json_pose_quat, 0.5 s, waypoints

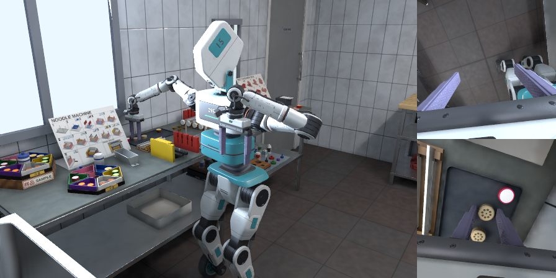R 170 -756 886, 0 0 -100, 30 -95 0, 46. L 300 319 1106, 0 0 -100, 0 -100 0, 128. Base. Camera 1223 1250 1626, -61 -72 -32, -76 65 0
{"right": {"position": [0.170, -0.756, 0.886], "rotation": [0.001, 0.988, 0.152, -0.001], "gripper": 0.046}, "left": {"position": [0.300, 0.319, 1.106], "rotation": [0.000, -1.000, 0.000, 0.000], "gripper": 0.128}, "base": [0.000, 0.000, 0.000]}

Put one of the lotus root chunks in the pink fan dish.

{"right": {"gripper": 0.036}}
